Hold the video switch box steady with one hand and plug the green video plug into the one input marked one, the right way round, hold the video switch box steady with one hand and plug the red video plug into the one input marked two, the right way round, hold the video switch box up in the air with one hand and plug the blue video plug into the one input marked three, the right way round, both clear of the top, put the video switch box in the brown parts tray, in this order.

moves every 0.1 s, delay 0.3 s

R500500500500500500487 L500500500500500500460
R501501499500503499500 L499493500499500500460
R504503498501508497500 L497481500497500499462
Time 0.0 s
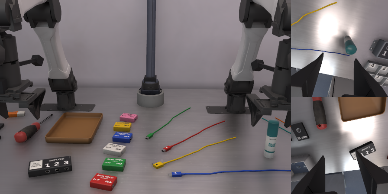C520 R427576417501600504600500495075 L575578410500600503600501495075

R507504497502513496500 L486477499492503498500
R509505494503518494500 L468481498486507497500
R510506491503522493500 L450491500482511497500
R511506490504525493500 L442501505482512498500
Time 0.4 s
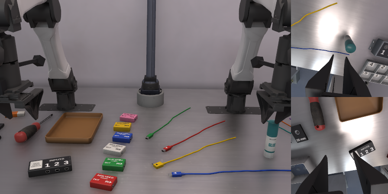C520 R428576417503600505599497489062 L574575410500600501600500495028

R512506489505526493500 L439508510482512499500
R512506487505526493500 L439511513483512500500
R512505487506526492500 L439511518483512501500
R511505487507526492500 L442511524483511503500
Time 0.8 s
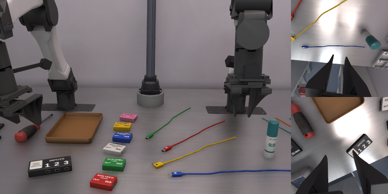C520 R432578414513599507592491461062 L555572410502598479598494481028

R509505486508526492500 L445511531484511506500
R508506485509526493500 L447512537485511508500
R507506483510526493500 L450513541485511509500
R507507482510525493500 L455514544486511510500
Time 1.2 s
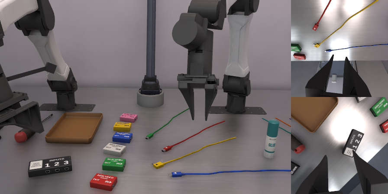C520 R436580409525596508572487432062 L532577417494590458594491468028

R505508483510523493500 L462514544488510511500
R504510486510520494500 L470515540491508510500
R502511490509515495500 L479516531494506508500
R501512494507509497500 L488518521497504504500
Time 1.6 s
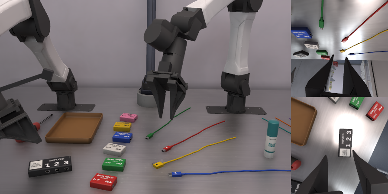C520 R439582403537592510545492411062 L513582432476579444589495456028

R500510496505505498500 L494514512
R500506498 L498508505499501501500
hold
hold
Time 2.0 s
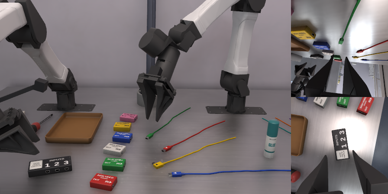C520 R440586400543589513529499404062 L505588443465573441586500449028

R499502499 L501502500
R499506499500501499500 L501504498499500499500
R499510498500501498500 L500508496498501498500
R499517498501501497500 L499514495
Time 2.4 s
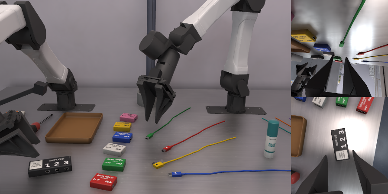C520 R440587400544589513528500404062 L505589443464572441586500449028

R499521498502501496500 L498519495499502498500
R500523499 L500521496
R500522499 L500520497499501499500
R500517500 L501515499
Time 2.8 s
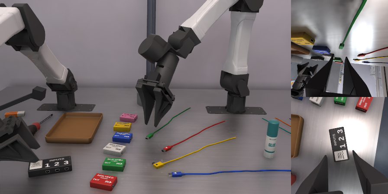C520 R440591399546588513527500404062 L505592442465571440585498448028

R500512500 L501511499
R499508501
hold
hold
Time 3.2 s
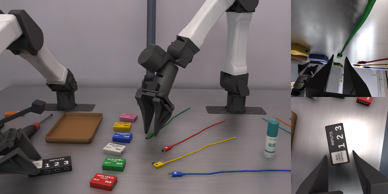C520 R440598399547587514527500404062 L504599442464571440585497447028

hold
R500503500501501499460 L502503499500500499472
R500503500501501499460
R500503501500500499460
R500503500500500500490
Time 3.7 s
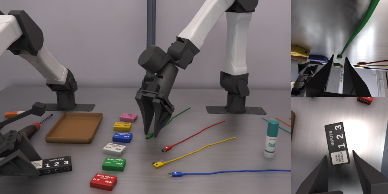C520 R440598399547587513527500404062 L504599441464571439585497447028

R501495500499499500490 L501498500500500500500
R502481499497499500490 L499488500501499501500
R508464500492495499500 L497475500501498503500
R517448501485489498500 L493461500502497507500
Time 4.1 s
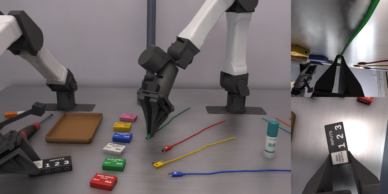C520 R441598399548587513527500404043 L504599441464571439585498447010

R527439502477482497500 L490454501503495513500
R533437504472477496500 L487452505506494519500
R536440508471474496500 L486455507508493523500
R535446514472473496500 L487457508509492525500
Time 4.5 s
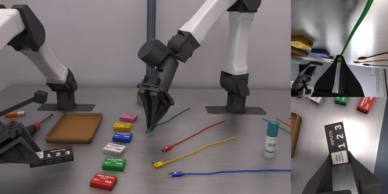C520 R443590399547587510533493406043 L504592442463571440586501449010

R533450518472472497500 L487459508510492525500
R532452520472472497500 L489460508510493524500
R531454522472472497500 L491460508510494524500
R532456525472472496500 L492458509511494525500
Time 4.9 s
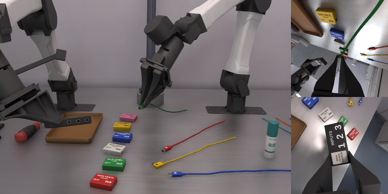C520 R455569401550586493559460430043 L499576444450564442586529458010

R531458526471473497500 L493457509511495525500
R530459526471473497500 L494458509512496524500
R528460527471473497500 L497458509512497524500
R526462528471473497500 L499457510513498524500
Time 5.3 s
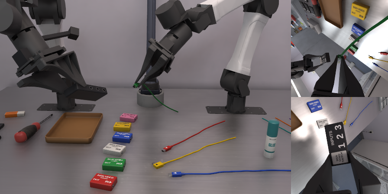C520 R466553409557580483576440474043 L495561447436554445575560471010

R524463530470473497500 L501454511513499525500
R523463531469473497500 L503452512513500524500
R521462533469474496500 L505453512513501524500
R520462535469474496500 L507454512514502523500
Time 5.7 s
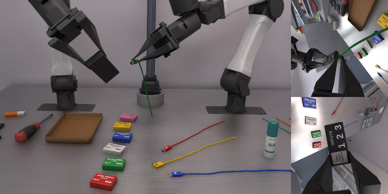C520 R476539419567571476575438524043 L493545451423540450553583485010

R518465535470476496500 L508457510513503522500
R515469531473479496500 L508462507511504519500
R511476525478484496500 L505471502509503515500
R508481517483488497500 L501483495506502510500
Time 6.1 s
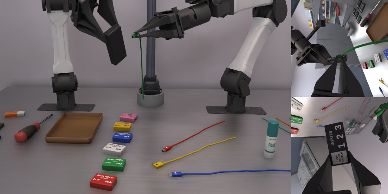C520 R484526430577559476556454569043 L495528455413522456524597501010

R506487511489492498500 L499492493504502505500
hold
hold
R501494501497499498500
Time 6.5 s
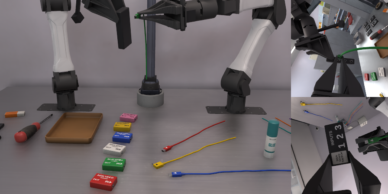C520 R488518440584549478537475589043 L496517456408509461505599513010

hold
hold
hold
hold
